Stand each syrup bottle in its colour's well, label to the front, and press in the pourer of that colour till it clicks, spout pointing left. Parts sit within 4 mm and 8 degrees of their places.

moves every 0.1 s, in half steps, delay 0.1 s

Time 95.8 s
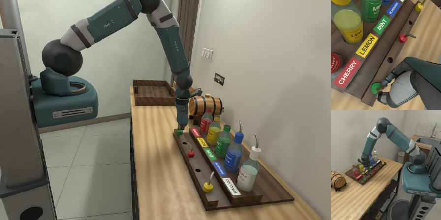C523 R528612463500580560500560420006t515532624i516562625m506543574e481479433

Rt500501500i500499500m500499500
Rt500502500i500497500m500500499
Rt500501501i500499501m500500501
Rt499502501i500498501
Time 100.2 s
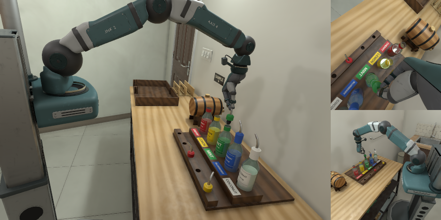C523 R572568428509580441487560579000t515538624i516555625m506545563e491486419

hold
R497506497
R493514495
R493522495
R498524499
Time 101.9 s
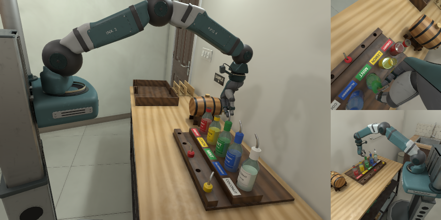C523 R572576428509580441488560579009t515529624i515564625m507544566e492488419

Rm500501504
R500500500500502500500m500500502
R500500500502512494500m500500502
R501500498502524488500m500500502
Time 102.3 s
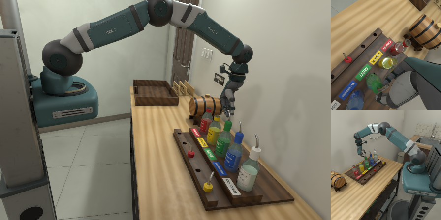C523 R572576428509580441488560579011t515529624i515565625m507544572e492488419

R501500498509546478500
R501502496513564471500
R502502494520576465500
R502502494525580464500
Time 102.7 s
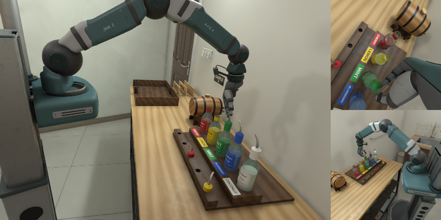C523 R572576428503582443521555581011t515529624i515565625m507543573e488482417

R501504492531580465500
R499506491535578464500
R499506491539574466500
R498506489542568469500
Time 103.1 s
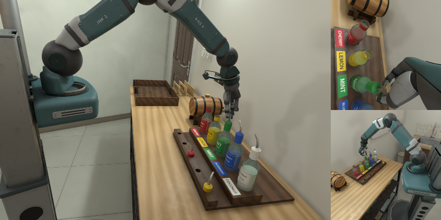C523 R572578427497591459568532566011t515529624i515565625m507544574e482472414

R499504491533550476500
R500504494523532485500
R501502498512516492500
hold
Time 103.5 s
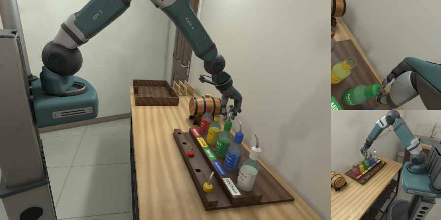C523 R572579426503599485594502533011t515529624i515565625m507544574e478468411

R500500500500500500500
hold
Rt500501500i500498500
R500502500t501504499i501495499
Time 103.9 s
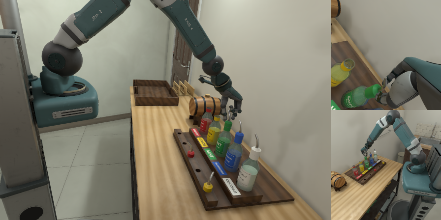C523 R572579426504599487595500531011t515529624i515565625m507544574e478468411

R500506500t500503500i500497500
R502510501t500503499i500497499
R502514501t500501500i500500501
R500518500t500502500i500497500
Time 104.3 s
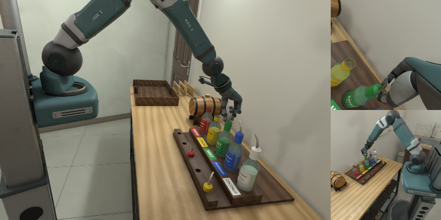C523 R572580426504599487595500531006t515532624i515561625m507544574e479469411

R498522499t500500501i500500501
R498528499i500501500
R498536499
R498544499
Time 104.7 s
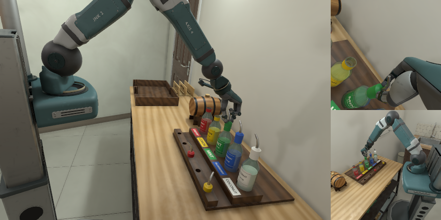C523 R572582426505599487595499531005t515533624i515561626m507544574e480470412

R498550499
R498552499
Rt501502500i500498500
Rt501506499i501494499m500500498
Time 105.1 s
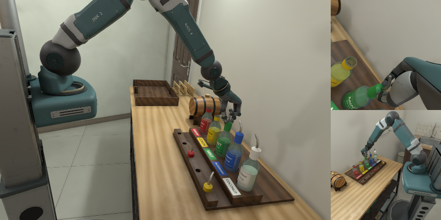C523 R572583426507599487595498531006t514532624i515561625m507544574e481471412

Rm500500497
R496548499m500500497
R498536499m500500497
R498518499t501505499i501496499
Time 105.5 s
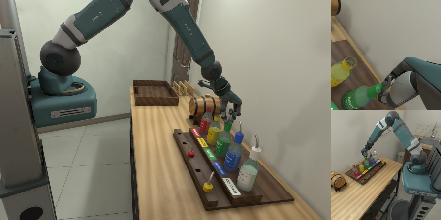C523 R572583426507599487595498531006t514532624i515561625m507544571e481471412

R498486499t500501500i500499500m500500501
R496454499t500499500i500501500
R492430493497498503500
R479430483493494506500i500502500m500500502
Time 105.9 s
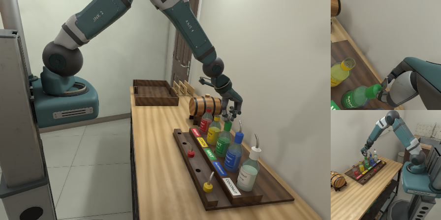C523 R572579426504599487595500531005t515532624i516561625m507544571e478468411

R458476460485486518500t500499500i499502500
R440526438476478527500m499500502
R437556420475476531500t501499500
R446564408478476534500m500500501
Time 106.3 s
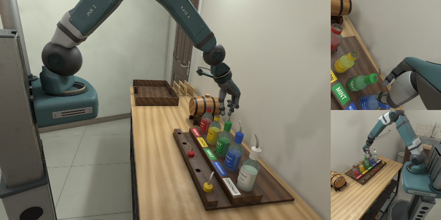C523 R566572420497598479592510537008t515531624i515563625m507544573e472463409

R464566400482476536500i500501500m500500501
R483568395484474537500
R494568393487474538500
R497568398493474536500
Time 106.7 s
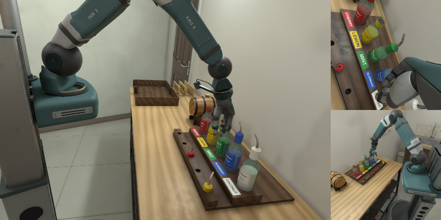C523 R555585401480591463579537549009t515530624i515564625m506544574e480469402

R495570419497476531500
R491570445499478525500
R491556473501482520500
R494540489502486511500
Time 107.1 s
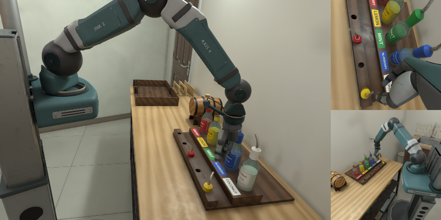C523 R553600381465582454555558560009t515530624i515564625m506544574e491484394

R496522499500492504500
hold
hold
hold
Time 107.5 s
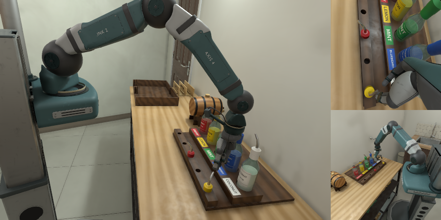C523 R552606379464580452548560564009t515530624i515564625m506544574e494489393

R496506494
R491514490500502500500
R485522483500506500500
R484526481500506500500t500499500
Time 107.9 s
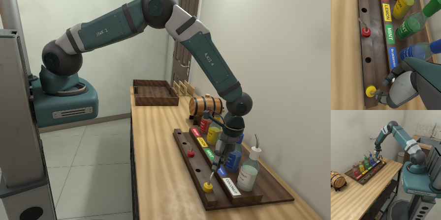C523 R551608378464580452549560563009t515530624i515564625m506544574e494489392

R484524481500504500500t500503500i500497500m500500499
R489518485500504500500t500502500i500498500m500499500
R495508492t500503500i500498500
Rt500498500i500501500m500500501
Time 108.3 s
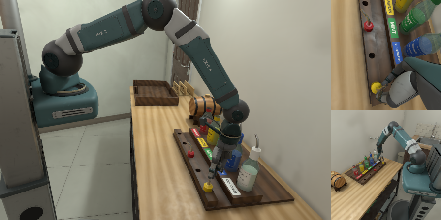C523 R548612375462580453551560562006t516532624i515562625m506544574e494491390

Rt500502499i500497499m500500499
Rt499503500i500497500m500501500
Rt500503501
Ri500498501
Rt500503500i500497500
Rt500505500i501495500
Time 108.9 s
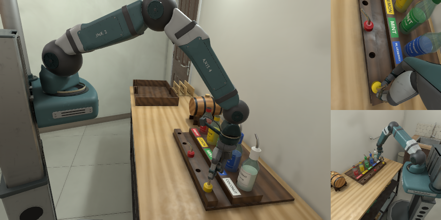C523 R548612374462580454551560562003t515534624i516559625m506544574e494491390

Rt500505500i501495500
Rt500501500i500499500
Rt500504498i500496498m500500499
Rt501508497i501492497m500500497
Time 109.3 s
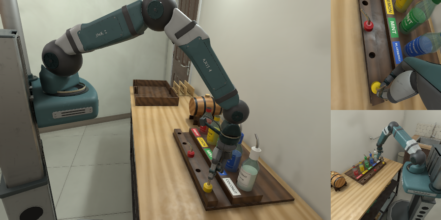C523 R548612374462580454551560562000t515537625i516557626m506544574e494491390

Rt501510496i502490496
Rm500500497
Rt501510497m500500497
Rm500500497
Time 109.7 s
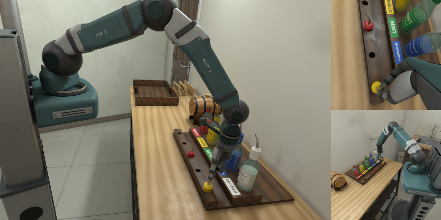C523 R548612374462580454551560562000t515538624i516555625m506544572e494491390

Rm500500497
hold
R500492500m500500497
R500476500
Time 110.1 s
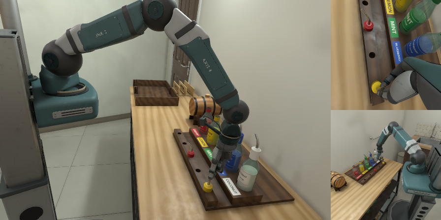C523 R548612374462580454551560562000t515538624i517555625m506544568e494491390

R498456512500496500500m500500497
R498442533500490500500
R497434563500480500500m500501498
R495430595500470500500
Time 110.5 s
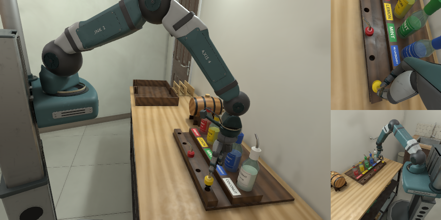C523 R548604377463580452549560563000t515538624i517555625m506544564e491485392

R494428614500462500500
R494426620500460500500
R498426621499460502500
R509428620499460502500
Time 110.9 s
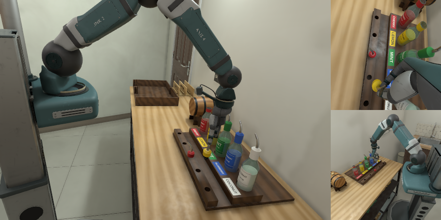C523 R548591395475580446535560572000t515538624i517555625m506545563e485475404

R521430618499462502500
R532432616500464500500
R540442612500466500500
R545456605500468500500
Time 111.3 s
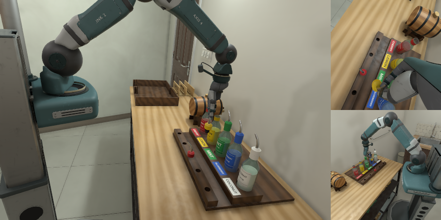C523 R552575423493580440510560579000t515538624i517555625m506545563e481472416

R548472598500472500500
R548490592500474500500
R543500577500480500500
R532504555500486500500
